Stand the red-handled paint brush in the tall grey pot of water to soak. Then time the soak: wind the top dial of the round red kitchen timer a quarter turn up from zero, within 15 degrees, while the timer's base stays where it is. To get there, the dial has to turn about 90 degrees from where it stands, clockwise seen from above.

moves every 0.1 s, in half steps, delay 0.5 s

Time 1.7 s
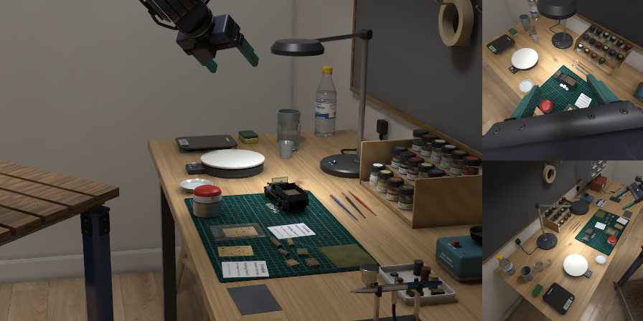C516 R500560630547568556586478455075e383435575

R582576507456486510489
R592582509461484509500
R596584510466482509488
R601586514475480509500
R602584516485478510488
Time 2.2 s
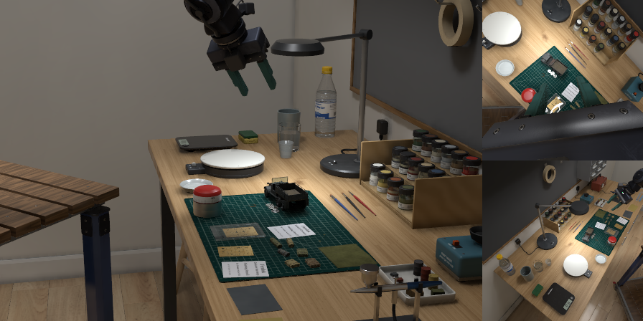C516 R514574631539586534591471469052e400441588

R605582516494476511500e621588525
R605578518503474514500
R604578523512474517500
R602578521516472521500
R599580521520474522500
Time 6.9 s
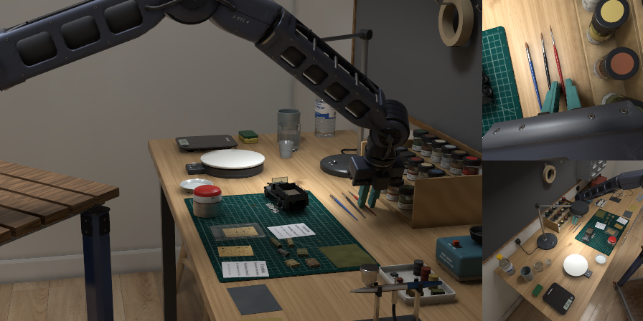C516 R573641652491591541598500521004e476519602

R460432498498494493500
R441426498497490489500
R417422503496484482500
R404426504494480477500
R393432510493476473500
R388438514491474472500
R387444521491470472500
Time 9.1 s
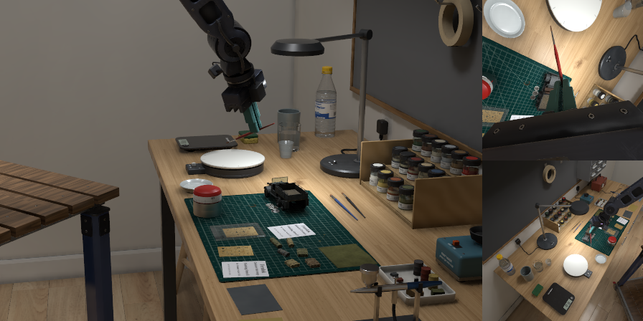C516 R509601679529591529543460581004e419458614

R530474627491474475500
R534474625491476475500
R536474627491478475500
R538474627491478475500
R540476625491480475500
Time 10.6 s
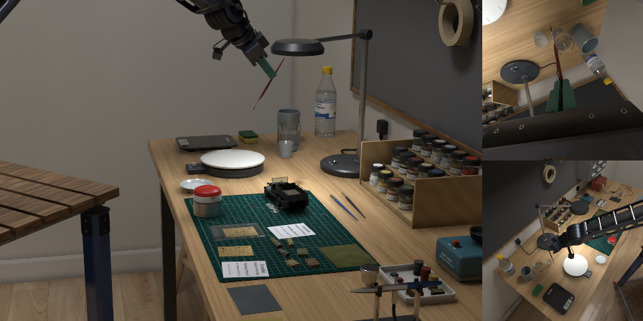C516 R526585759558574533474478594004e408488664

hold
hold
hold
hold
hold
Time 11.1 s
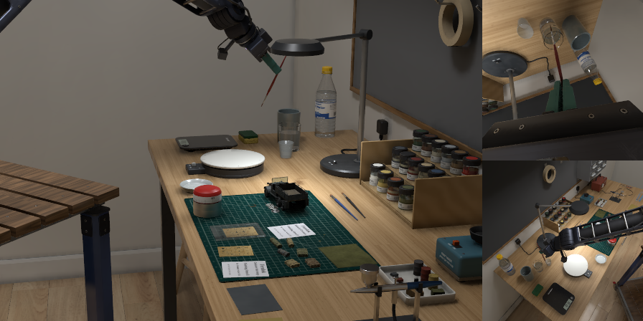C516 R528584766561572534470481594004e408492667

R501500499
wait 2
R507496518499498496500
R518492539497494492500
R529488567494492486500
R537484586491490480500
R542486603490488476500
R544494607491486475500
R541522598491488477500
R532552582493490482500
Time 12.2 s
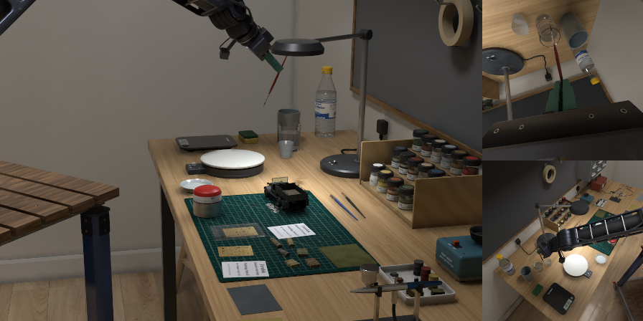C516 R531582771563570534467484593004e410497670

R521578553494494486500
R509588525
R500586508
R497578500
R496570499
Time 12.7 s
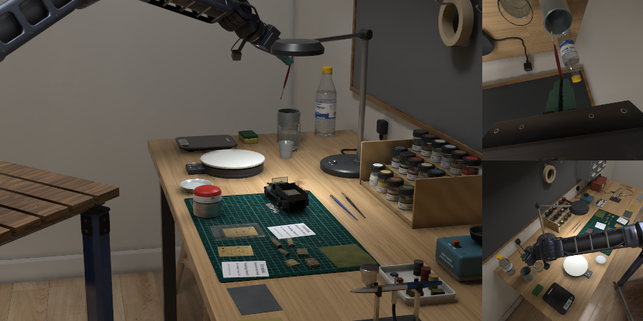C516 R539584793570562535457497590004e416524681

R493560499
R494552497
R496542499
R499530499
R499520499
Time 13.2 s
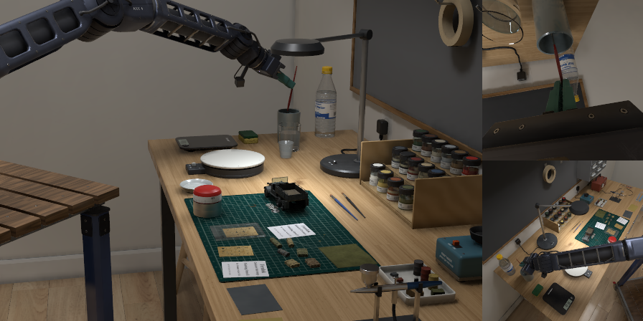C516 R540602796572560535456500590004e417537685

R499512499
hold
hold
hold
R500498500500500500520
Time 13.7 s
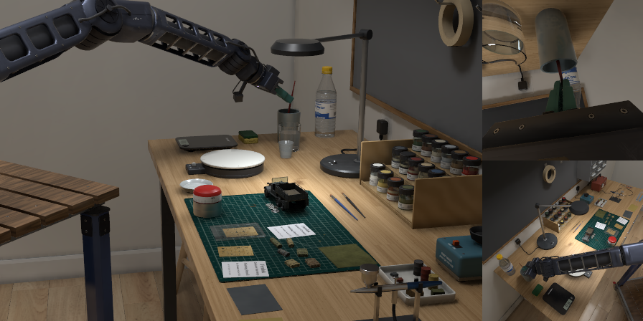C516 R539611796572560535456500590004e416541686

hold
hold
R500500500
hold
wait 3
R484484493
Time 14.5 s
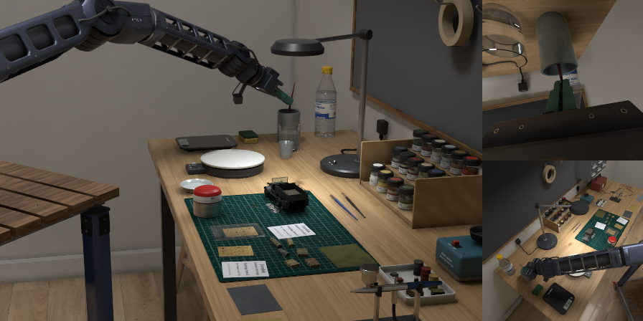C516 R539612796572560535456500590014e416542686

R469468483
R446448472
R436442457499500504506
R431452430496498513500
R434470405495498523513
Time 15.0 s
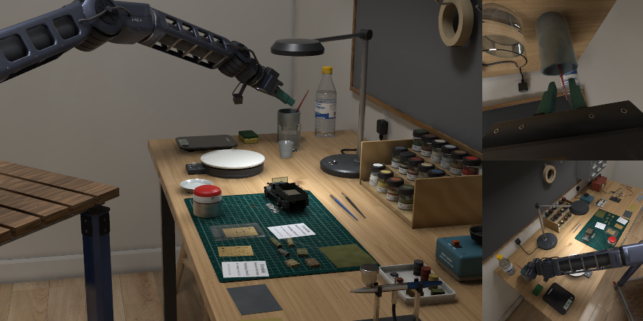C516 R539612796572560535456500590024e415541686

R440492386493498530500
R445504379492496534506
R453512373491496535500
R457516372491496535506
R460518372492496534500
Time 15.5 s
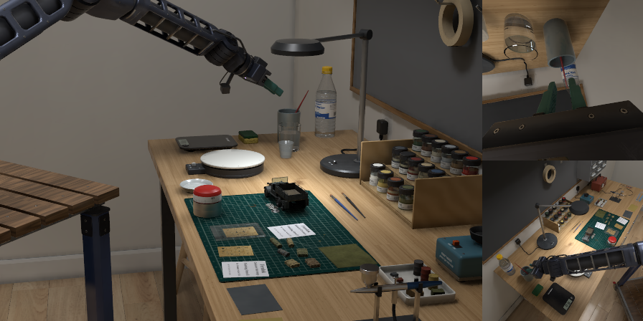C516 R527602786569563535456499590035e404514683

R463520369493496533507
R464518370493496530500
R466518369492496526506
R466516369492498523500
R467516367492498520506
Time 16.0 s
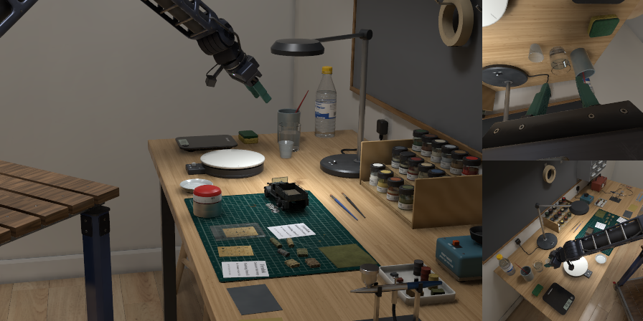C516 R516603759551579533454493589049e413489662

R466512369492500517500
R466510369492500514507
R466508369492500514500
R466508369490500513506
R466504369489500511500
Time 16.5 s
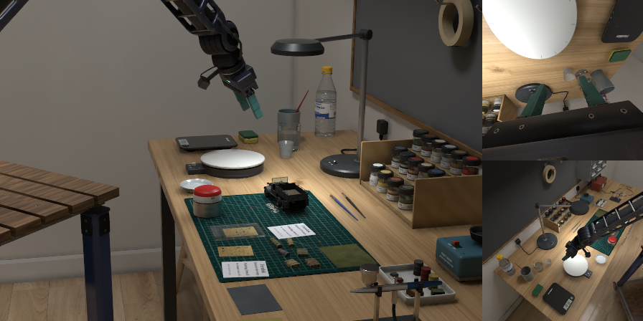C516 R509607731534589529454489588068e422475641

R464502370489500511500
R464500368489500511500
R464500368487500513500
R461500370486500514500
R463502369485500516500
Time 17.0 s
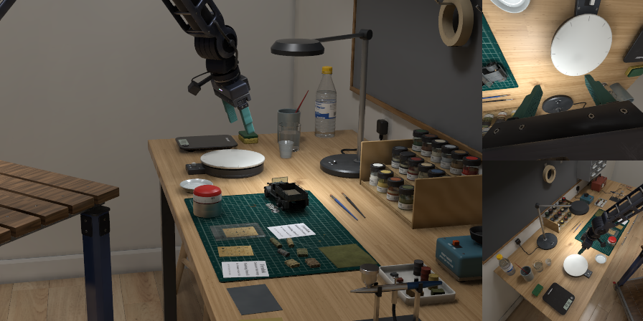C516 R501609702525594523455490589081e424465624

R461504368486500517500
R461508370485500519500
R463514377485500519500
R466524389485500516500
R473534410487500513500
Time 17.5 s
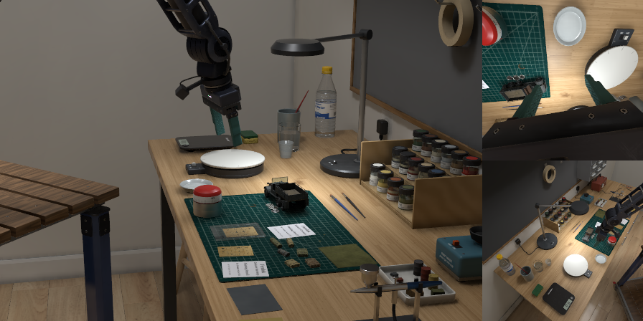C516 R493610673516598515456494589081e422457609

R479542432490500510500
R490542459
R494536480
R497524494499500501500
hold
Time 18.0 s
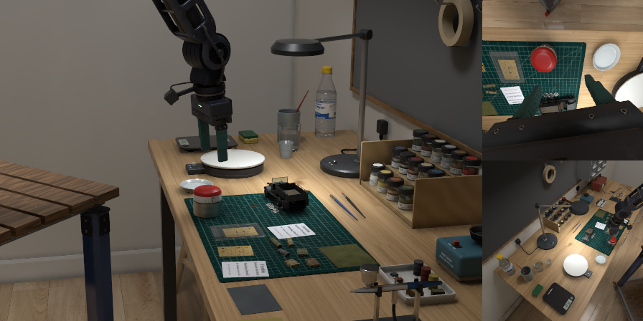C516 R486613646504600504456498590081e422454599

R500502500
hold
hold
R500514500
R499530501
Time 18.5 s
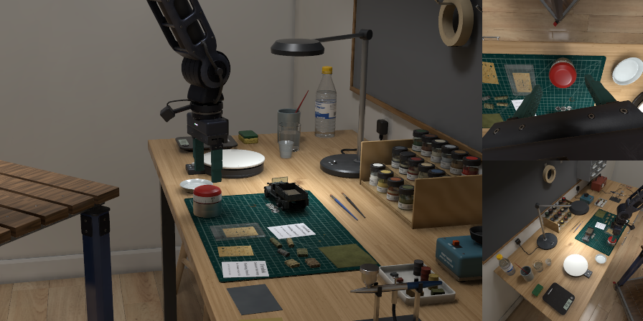C516 R484620639500600501456500590081e426457600

R499544501
R497548500500500500490
R499540499
R500530500
R500516500
hold
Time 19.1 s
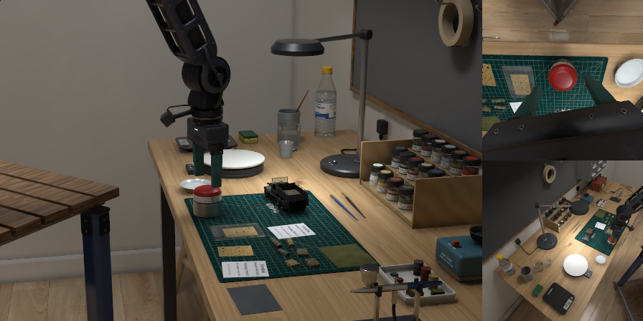C516 R483625639500600500456500590081e429459601

hold
R500500500500500500475
hold
hold
hold
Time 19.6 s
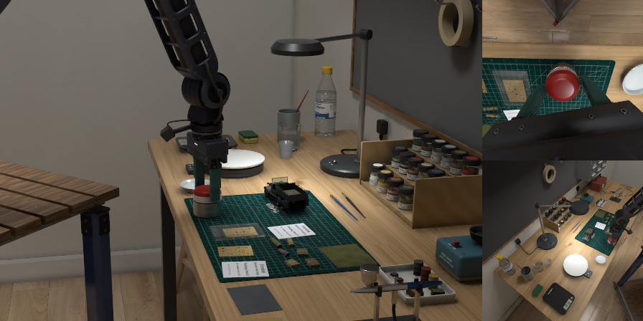C516 R483631639500600500456500590071e433463604

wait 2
R500510500
R500518500500504500500
R500520500500522500500
R500520500500548500500
R500520500500582500500
R500520500500608500500
R500520500501624501500
R500520500501630501500
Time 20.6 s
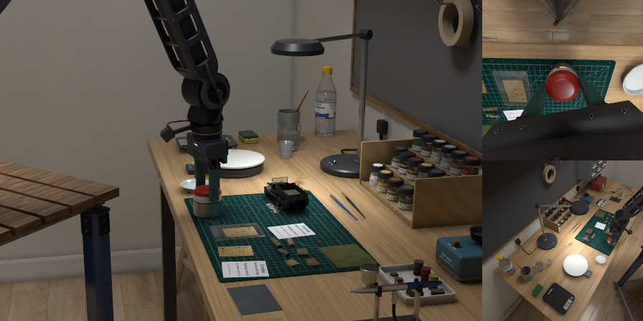C516 R483631639500600500457500590060e433463604

R500520500501632501500
R500520500500630500500
R500520500500610500500
R500520500500586500500
R500520500500552500500
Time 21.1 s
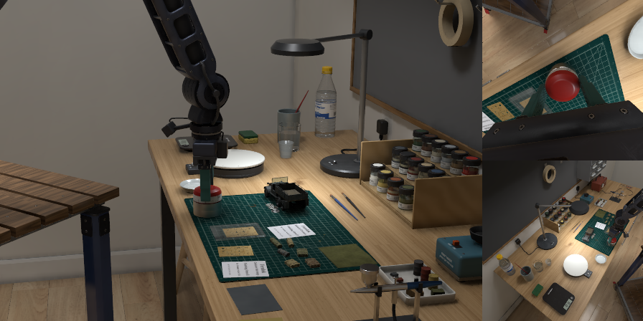C516 R483631639500600500525500597060e427463614

hold
hold
hold
R500510500
R500502500500500500522
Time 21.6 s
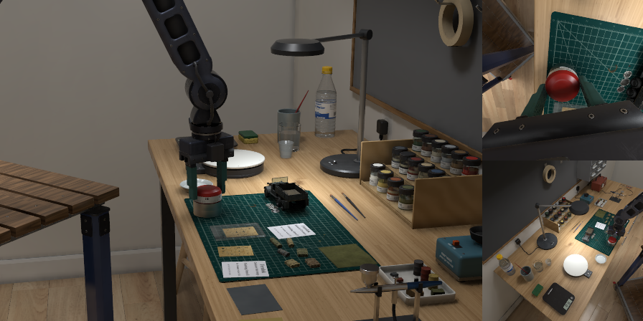C516 R483631639500600501588499547060e422464624

R500500500
hold
hold
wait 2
R500496500
R499480499
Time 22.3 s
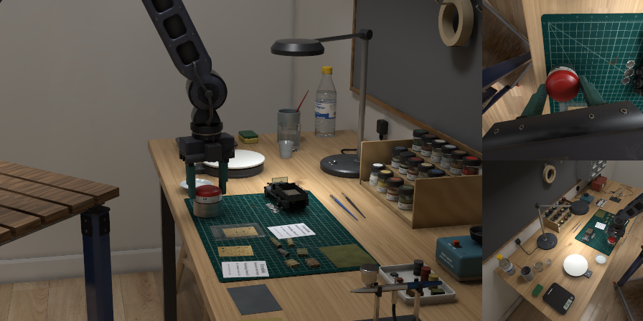C516 R483631639500600501591500541060e422464625

R499460499501500499500
R494438497503500494500
R493424496506500489500
R489416494510500481500
R486420492511500477500
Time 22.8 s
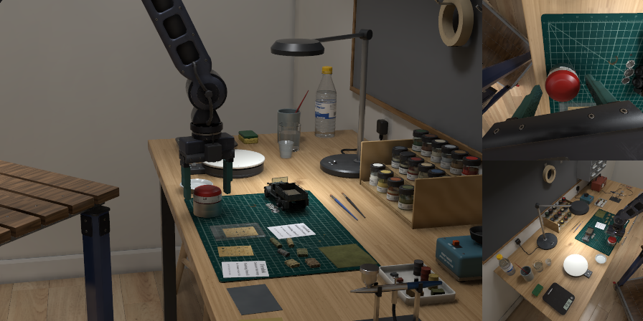C516 R483630639500600501591500541082e421464624

R486434492511500477500
R487452493511500480500
R491468494508500486500
R493480496506500489500
R496488499
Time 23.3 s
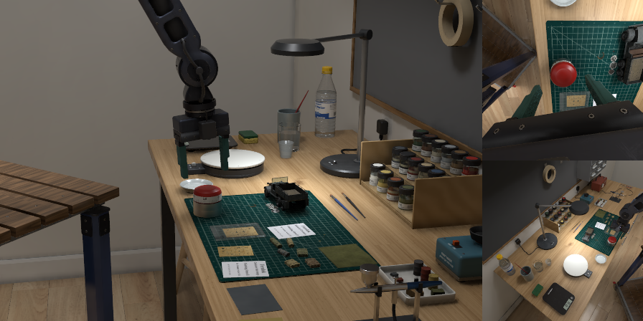C516 R482614638510599506590489541082e408452615

hold
hold
hold
hold
hold
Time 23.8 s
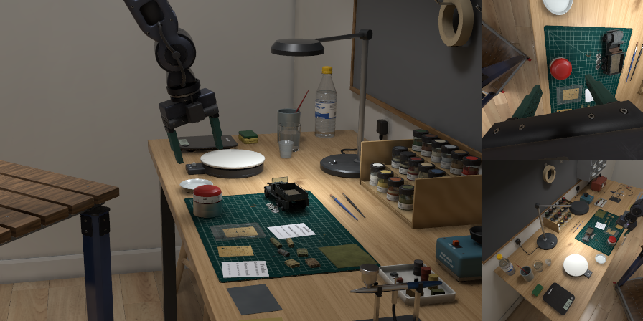C516 R480607637521597512588476540082e401446607

hold
hold
hold
hold
hold
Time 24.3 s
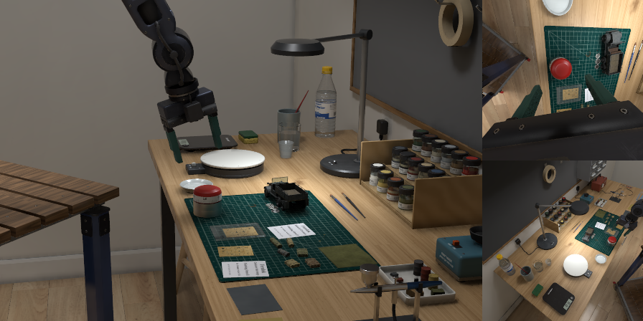C516 R479607637521597512588476540082e401446607

hold
hold
hold
hold
hold
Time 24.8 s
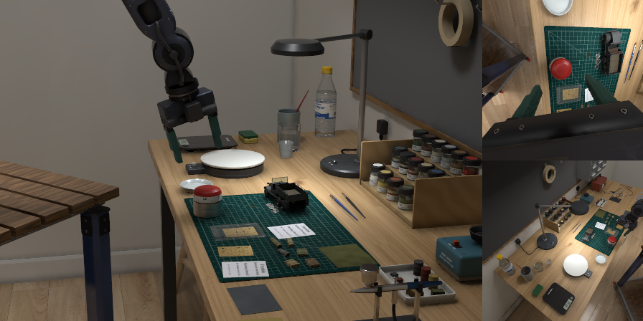C516 R479607637521597512588476540082e401446607

done
